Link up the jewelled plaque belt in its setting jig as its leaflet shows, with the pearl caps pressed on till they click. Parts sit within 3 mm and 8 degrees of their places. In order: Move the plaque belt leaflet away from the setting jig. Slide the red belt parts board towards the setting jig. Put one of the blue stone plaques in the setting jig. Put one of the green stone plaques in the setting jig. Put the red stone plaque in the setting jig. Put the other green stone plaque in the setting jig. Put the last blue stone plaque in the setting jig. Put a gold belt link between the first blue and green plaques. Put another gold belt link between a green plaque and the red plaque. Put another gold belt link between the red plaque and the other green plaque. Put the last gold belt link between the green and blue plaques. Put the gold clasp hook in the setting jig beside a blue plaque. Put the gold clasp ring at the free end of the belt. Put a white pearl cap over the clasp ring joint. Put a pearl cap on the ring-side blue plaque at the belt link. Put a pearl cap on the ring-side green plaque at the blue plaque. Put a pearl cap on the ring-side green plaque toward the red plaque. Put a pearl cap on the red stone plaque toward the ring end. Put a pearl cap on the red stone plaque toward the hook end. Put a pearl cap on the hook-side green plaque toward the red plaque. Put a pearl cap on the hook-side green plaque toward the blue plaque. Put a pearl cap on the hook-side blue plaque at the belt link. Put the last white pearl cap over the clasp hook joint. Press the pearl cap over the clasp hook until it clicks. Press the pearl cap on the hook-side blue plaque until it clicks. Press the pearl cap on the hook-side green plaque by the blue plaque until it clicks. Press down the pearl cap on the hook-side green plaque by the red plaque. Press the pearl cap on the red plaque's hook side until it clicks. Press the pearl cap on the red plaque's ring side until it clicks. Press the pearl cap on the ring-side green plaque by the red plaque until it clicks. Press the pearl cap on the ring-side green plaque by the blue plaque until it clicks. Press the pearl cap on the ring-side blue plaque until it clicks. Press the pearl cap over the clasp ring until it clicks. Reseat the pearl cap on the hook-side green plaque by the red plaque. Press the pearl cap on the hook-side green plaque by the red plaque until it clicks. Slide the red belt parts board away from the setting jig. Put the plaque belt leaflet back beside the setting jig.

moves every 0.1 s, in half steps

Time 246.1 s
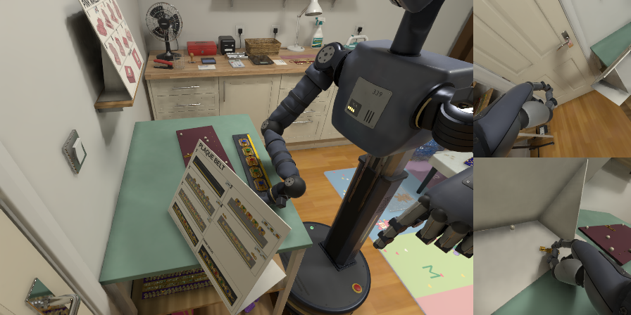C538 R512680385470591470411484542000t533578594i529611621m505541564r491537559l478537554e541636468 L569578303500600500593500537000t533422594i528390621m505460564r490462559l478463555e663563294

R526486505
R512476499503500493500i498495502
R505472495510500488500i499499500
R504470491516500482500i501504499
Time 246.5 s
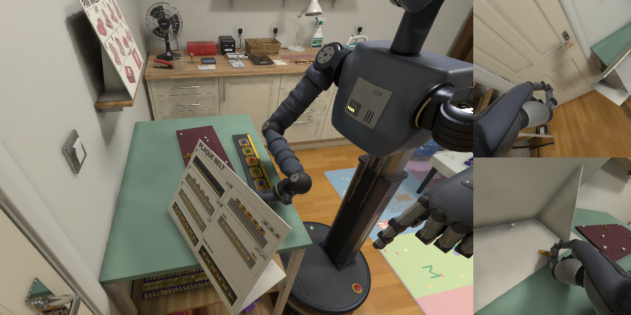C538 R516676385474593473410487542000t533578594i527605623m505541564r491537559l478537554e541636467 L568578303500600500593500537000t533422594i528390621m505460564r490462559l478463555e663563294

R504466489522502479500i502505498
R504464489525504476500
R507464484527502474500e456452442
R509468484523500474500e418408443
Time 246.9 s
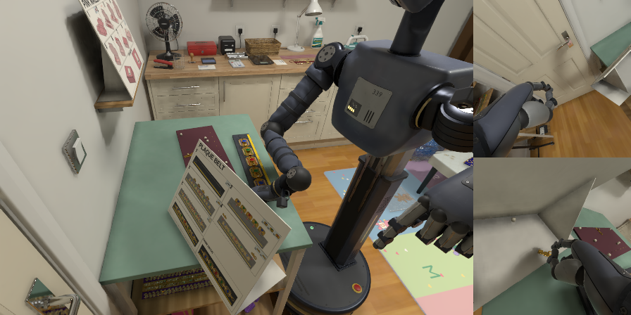C538 R518669383490599490409495541000t533578594i529610621m505541564r491537559l478537554e537631457 L569578303500600500593500537000t533422594i528390622m505460564r490462559l478463555e663563294

R504474489518500482500e407384449
R498484500514502489500e433404466
R497492505e468450485
R499498504502502498500
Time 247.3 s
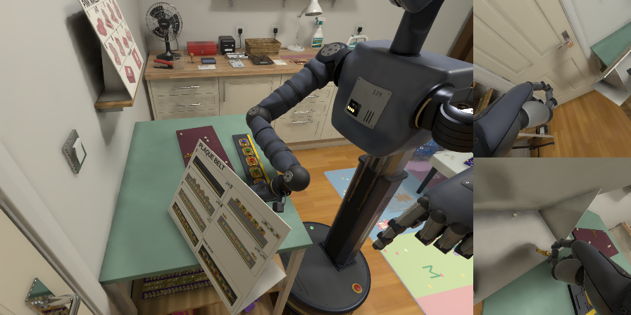C538 R519666382499600500409499542000t533578594i529610621m505541564r491537559l478537554e523612449 L568578302500600500593500537000t533422594i528390621m505460564r490462559l478463555e663563294

R500500502
hold
R500500500t500498502i499500500
Rt499485515i496499501m501500502
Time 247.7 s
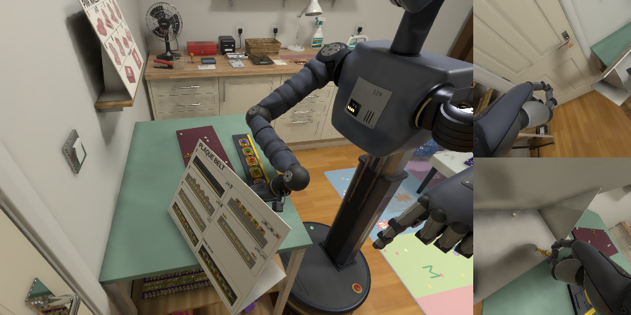C538 R519665382500600500409500542000t533577596i528610621m505541564r491537559l478537554e523612449 L568578303500600500593500537000t533422594i528390621m505460564r490462559l478463555e663563294

Rt494456530i492498502m501501505r500501502l500500501
Rt488433529i491494503m501501508r500501503l500501503
Rt487427514i493496502r500502506l501500503
Rt488452502i494498501m500502505l501501504
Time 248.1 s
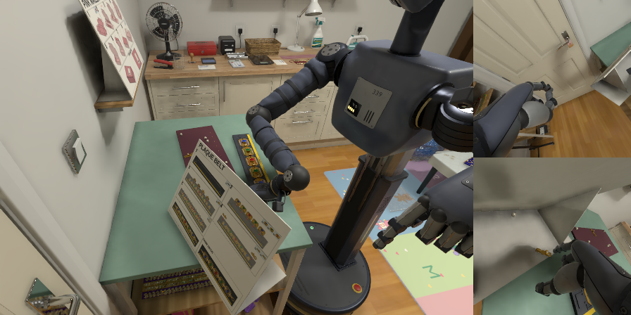C538 R519665382500600500409500542053t521505627i518606624m506541571r491539563l479538557e523612449 L568578303500600500593500537000t533422594i528390621m505460564r490462559l478463555e663563294

Rt492473496m500502503r499502504
Rt496489497r500501501l500501501
Rr500501501l500501501
Rt499510500i499493501
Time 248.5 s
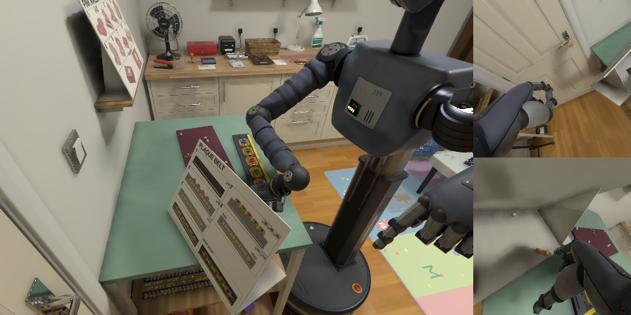C538 R519665382500600500409500542070t515488623i515604624m506543574r490540565l479539559e523612449 L568578303500600500593500537000t533422594i528390622m505460564r490462559l478463555e663563294

Rt500513501i500488501
Rt500512501i500488501
Rt500512500i500493499
Rt500512500i500492499
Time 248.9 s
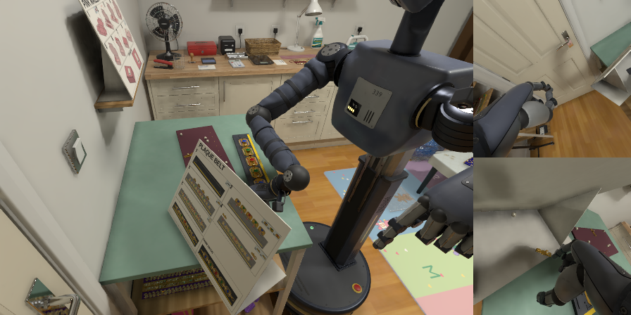C538 R519665382500600500409500542046t515505625i515590626m506543574r490540566l479539560e523612449 L568578303500600500593500537000t533422594i528390621m505460564r490462559l478463555e663563294

Rt500511500i500490500
Rt500510500i500488500
Rt500510500i500488500
Rt500509500i500488500
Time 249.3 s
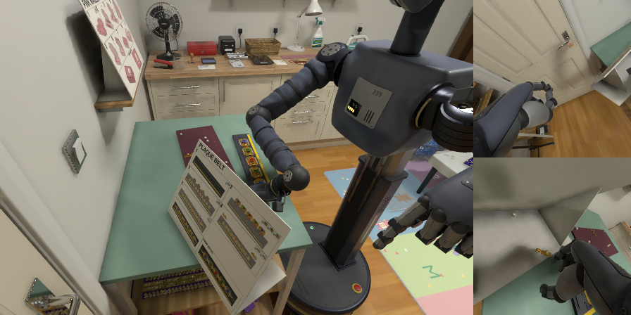C538 R519665382499600500409500542029t515517625i515577626m506543574r490540566l479539560e523612449 L568578303500600500593500537000t533422594i528390622m505460564r490462559l478463555e663563294

Rt500508500i500488500
Rt500508500i500495500
Rt500503500i500496500
Rt500504500
Rt500503499i500494499l500500499
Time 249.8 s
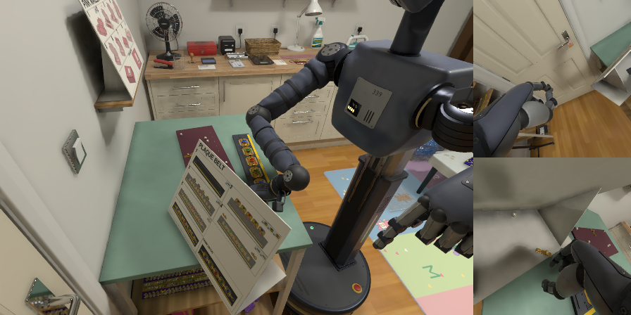C538 R519665382500600500409500542015t515526625i515568626m506543574r490540566l479539560e523612449 L568578303500600500593500537000t533422594i528390621m505460564r490462559l478463555e663563294

R499500506500496500500t500502500i500499500l501500500
R496498519500492500500
R492496539500484500500
R490496556500476498500
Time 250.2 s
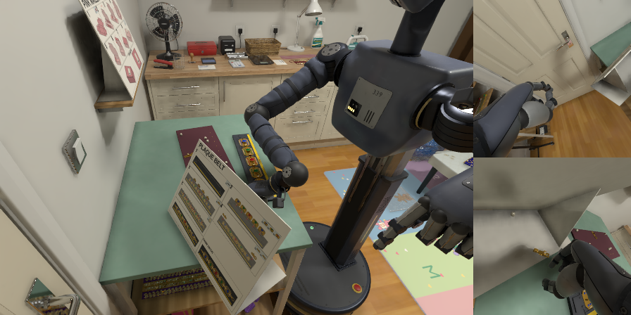C538 R518665386499600500407499536012t515528625i515566626m506543574r490540566l479539560e521612454 L568578302500600500593500537000t533422594i528390621m505460564r490462559l478463555e663563294

R485496561500470498500
R477498552500470500500e473474574
R461500529500478500500e478472550
R443504502500490500500e486478521
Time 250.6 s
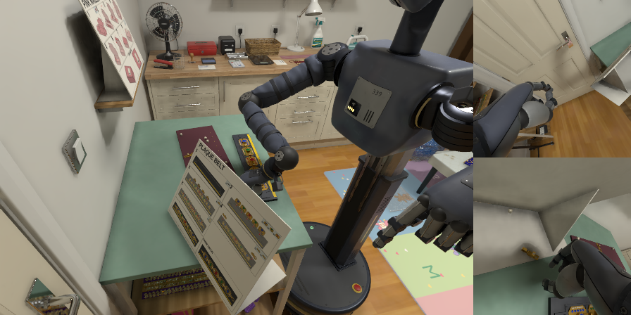C538 R514665396500600500402500518012t515528625i515566626m506543574r490540566l479539560e516607469 L568578303500600500593500537000t533422594i528390622m505460564r490462559l478463555e663563294

R439504485e492486502
R449504481e496490491
R468502487500500500500
R485500495
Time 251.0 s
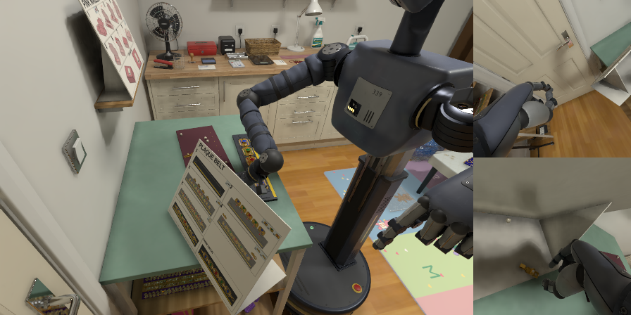C538 R502666393500600500401500516012t515528625i515566626m506543574r490540566l479539560e514605468 L568578302500600500593500537000t533422594i528390622m505460564r490462559l478463555e663563294

hold
hold
hold
R500518490500498500500
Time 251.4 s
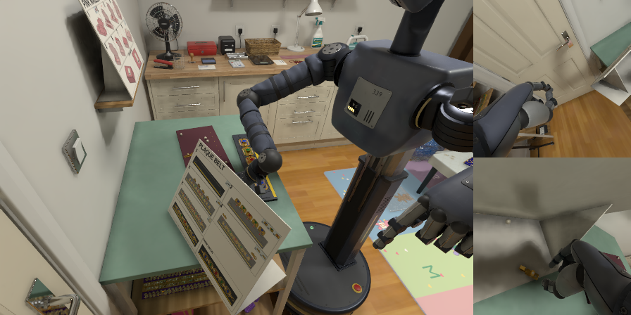C538 R502666393500600500401500516012t515528625i515566626m506543574r490540566l479539560e514605468 L568578303500600500593500537000t533422594i528390622m505460564r490462559l478463555e663563294

R498536480500496500500
R499542478500494500500
R498538482
R500534490
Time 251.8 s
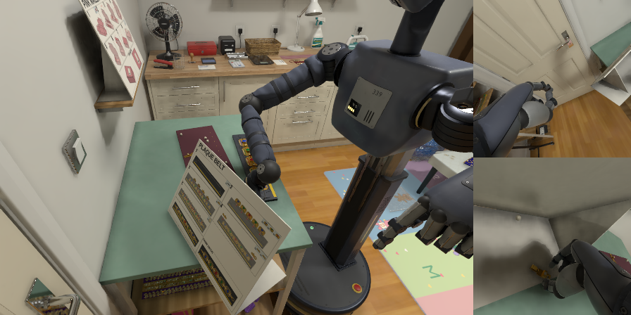C538 R501674389500600500401500513012t515528625i515566626m506543574r490540566l479539560e517608465 L568578302500600500593500537000t533422594i528390621m505460564r490462559l478463555e663563294

R499526496
R500514500
hold
R500500500
hold
Rt500505500i500495500
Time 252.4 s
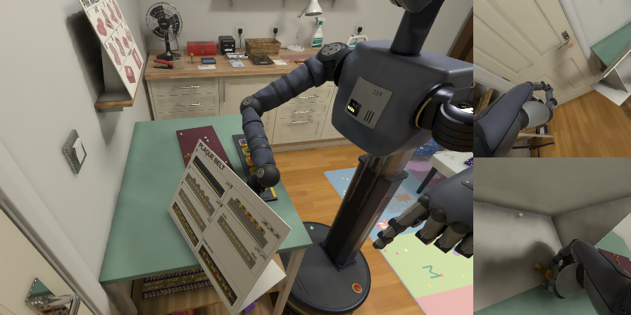C538 R501677389500600500401500513012t515528625i515566626m506543574r490540566l479539560e518610464 L568578303500600500593500537000t533422594i528390621m505460564r490462559l478463555e663563294

Ri500494500
Rt500505500i500493500
Rt500505500i501493500
Rt500505500i501493500
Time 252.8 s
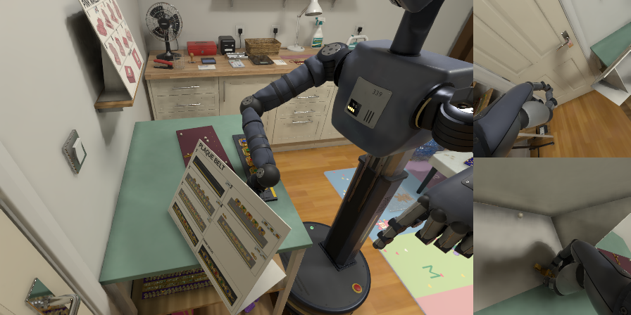C538 R501677388500600500401500513004t515533625i515560626m506543574r490540566l479539560e518610464 L568578303500600500593500537000t533422594i528390621m505460564r490462559l478463555e663563294

Rt500502499i501496499
Rt500507497i501491496m500500499r500500499l500500499
Rt501512496i502487495m500500497r500500497l500500497
R500496502t501514495i502487495
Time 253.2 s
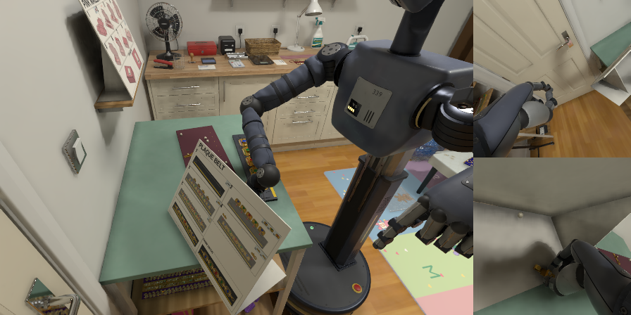C538 R501677389500600500401500513002t515533624i516558626m506544573r490540565l479539559e518610464 L568578303500600500593500537000t533422594i528390622m505460564r490462559l478463555e663563294

R502474508m500500497r500500497e490484508
R505450515m500500497r500500497l501500497e482474518
R523442528m500500497e484476528
R544450539t502513496m500500497r499500497
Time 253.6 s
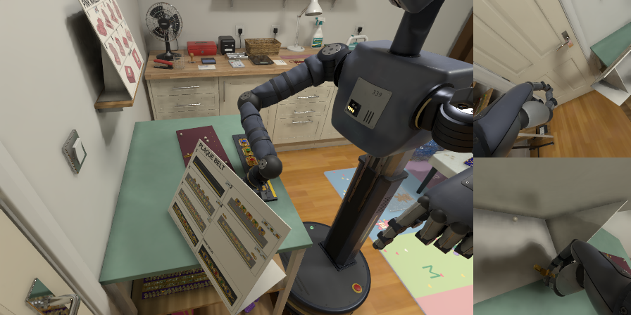C538 R502670391500600500401500513002t515534624i516558626m506544569r491540561l479539556e515606467 L568578303500600500593500537000t533422594i528390622m505460564r490462559l478463555e663563294

R562468548500498500500m500500497r499500497l500500498
R569486550500494500500
R551496562502482500500m500500497r500501498l500501498e497494560
R527500576502470500500e492476586
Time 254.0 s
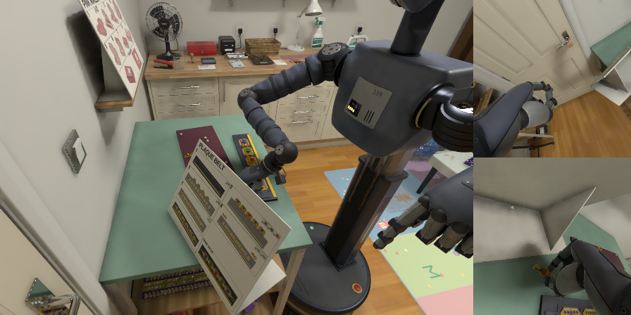C538 R516664403500600500400500507002t515534624i516558626m506544566r490540558l479540553e515606477 L569578302500600500593500537000t533422594i528390621m505460564r490462559l478463555e663563294

R512504583500462500500e497466605
R510508580500464498500m500501498r500501499l500501499
R507514560500474498500
R506520538500486500500
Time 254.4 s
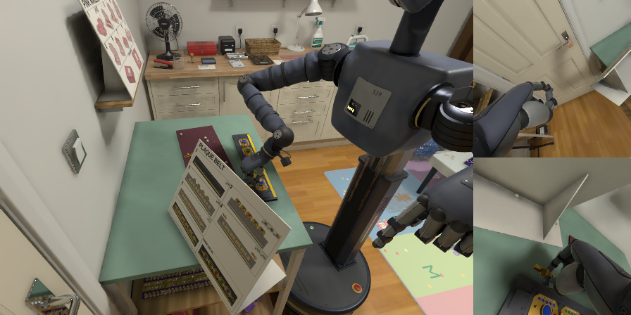C538 R518666419500600499402500483002t515534624i516558626m507545563r490541557l479541552e516600497 L568578303500600500593500537000t533422594i528390621m505460564r490462559l478463555e663563294

R503516516502494500500r500501499l500501499
hold
hold
hold
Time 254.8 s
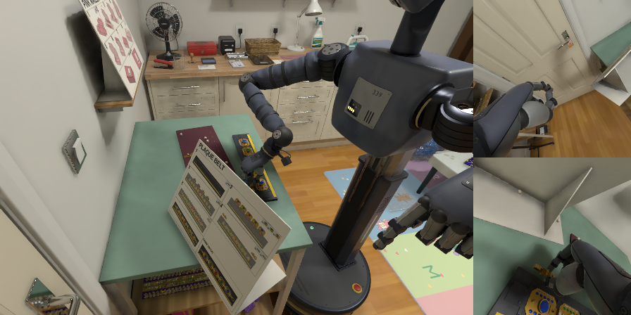C538 R518668421500600500402500480002t515534624i516558626m507545563r490542556l478542551e516600500 L568578302500600500593500537000t533422594i528390621m505460564r490462559l478463555e663563294

R520502500
R541504499500498500500
R549506497
R547504498e502518483
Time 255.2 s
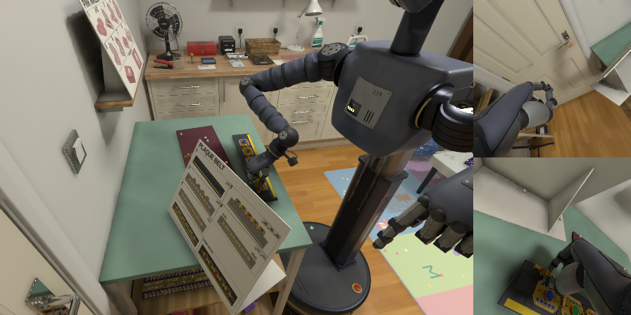C538 R525669420500600500402500479002t515534624i516558626m507545563r490542556l478542551e517603498 L568578303500600500593500537000t533422594i528390621m505460564r490462559l478463555e663563294

R538506498e500514484
R526506498
R514508499
R506510501
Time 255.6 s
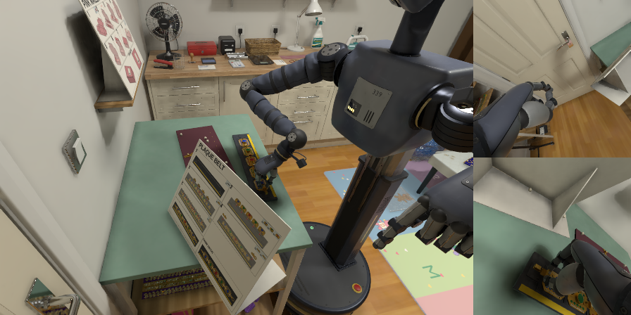C538 R531670420500600500402500479002t515534624i516558626m507545563r490542556l478542551e518606495 L568578303500600500593500537000t533422594i528390622m505460564r490462559l478463555e663563294

R500512502
R500514500
R500516500
R500514500
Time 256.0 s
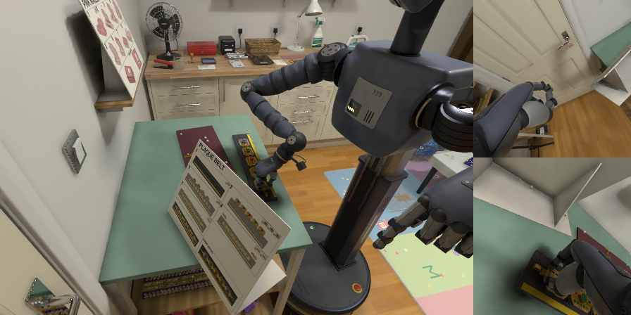C538 R531673420500600500402500479002t515534624i516558626m507545563r490542556l478542551e519608495 L568578303500600500593500537000t533422594i528390622m505460564r490462559l478463555e663563294

R500508500
hold
hold
Rt502510497i502490497
Rt500503499i500497499
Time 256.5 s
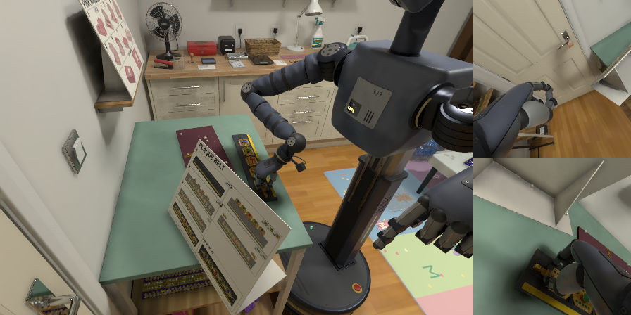C538 R531674420500600500402500479003t516534624i516558626m507545563r490542556l478542551e519608495 L568578303500600500593500537000t533422594i528390621m505460564r490462559l478463555e663563294

Rt500499500i500501500
Rt500498500i500502500
Rt500497500i500503500
Rt500496500i499504500
